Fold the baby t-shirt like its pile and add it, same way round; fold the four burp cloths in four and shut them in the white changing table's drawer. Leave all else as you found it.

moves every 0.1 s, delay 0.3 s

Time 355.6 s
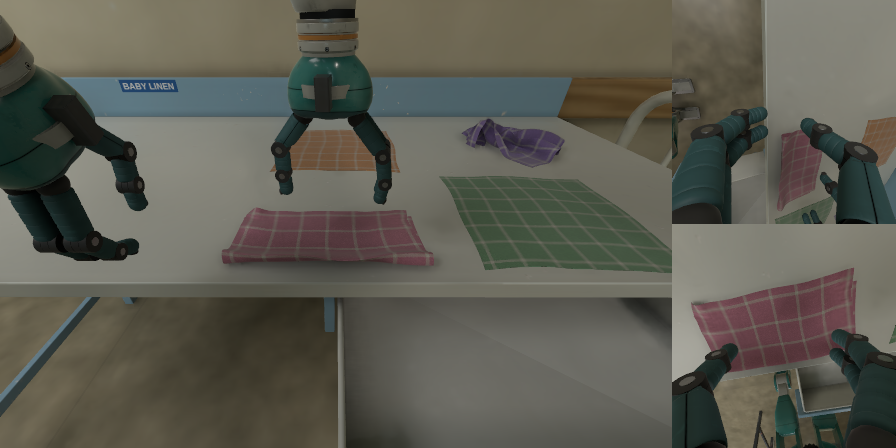C534 R497543337500600500599500490104t500439646i512560647m488560647e549463288 L446541313500593537500463593036t500527646i512474647m488474647e396437269 E500534

hold
R500506493
R498512485e506497500
R498516481e506498500
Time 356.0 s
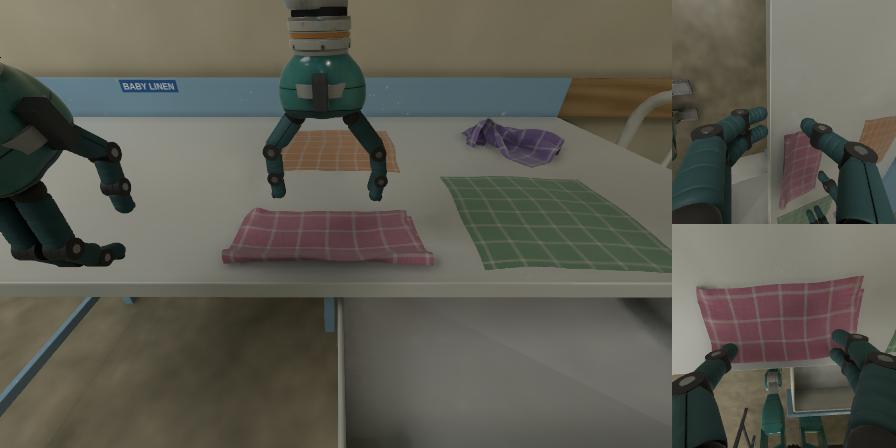C534 R496543336500600500600500500104t500439646i512560647m488560647e549462288 L445540312500592539500461592036t500527646i512474647m488474647e393437268 E500534

R498515481
R498515484
R498514489
R499514493
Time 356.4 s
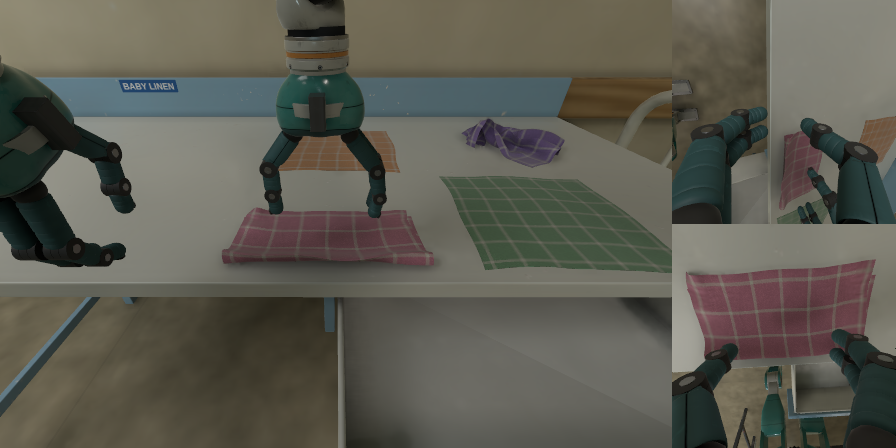C534 R495547331500600500600500500104t500439646i512560647m488560647e551462288 L445540312500592539500461592036t500527646i512474647m488474647e394437268 E500534

R500513497
R500512499
R500511500
R500510500
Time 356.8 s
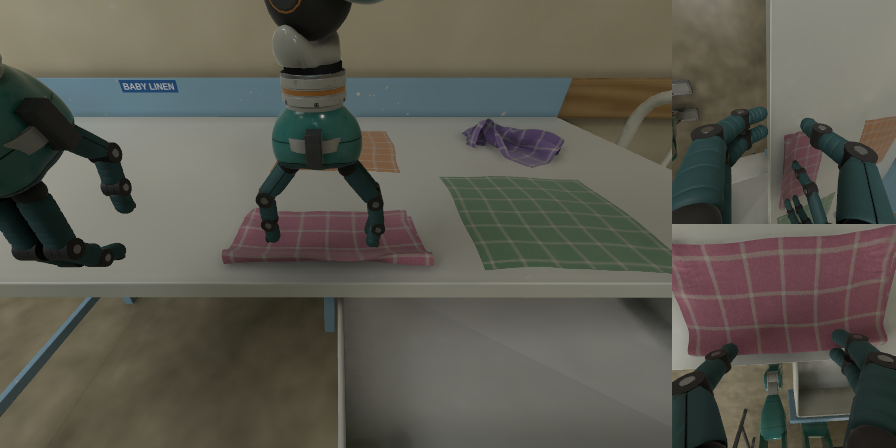C534 R494553326500600500600500499104t500439646i512560647m488560647e552464289 L445540312500592539500461592036t500527646i512474647m488474647e394437268 E500534

R500506500
R500503500
hold
hold
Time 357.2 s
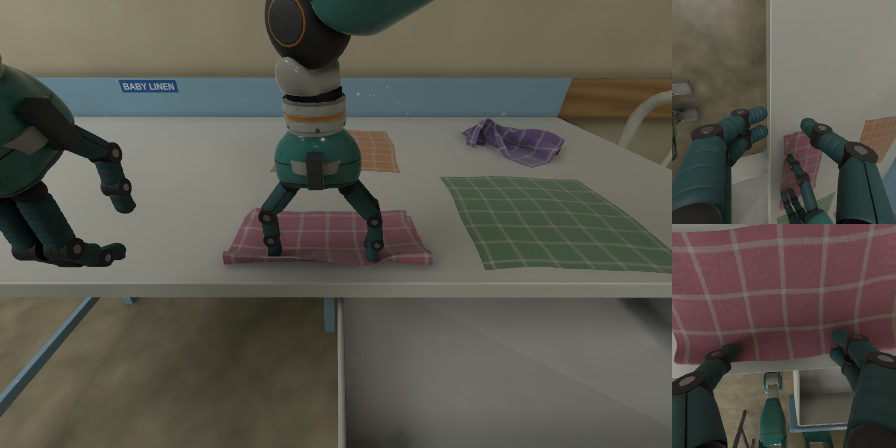C534 R494558325500600500600500499104t500439646i512560647m488560647e551467288 L445540312500592539500461592036t500527646i512474647m488474647e394437268 E500534

R500493501
R500486502
R499484503
R500487504
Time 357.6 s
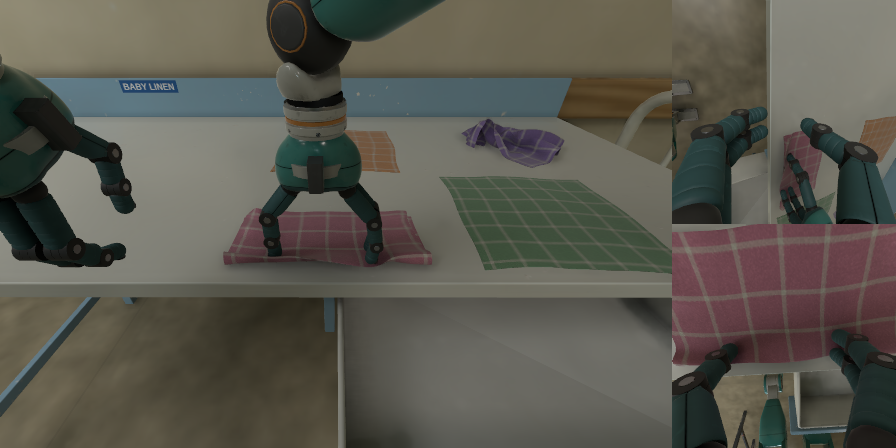C534 R494559325500600500600500499104t500439646i512560647m488560647e551468288 L445540312500592539500461592036t500527646i512474647m488474647e394437268 E500534

R501493511
R500499518
R499503523
R499502523
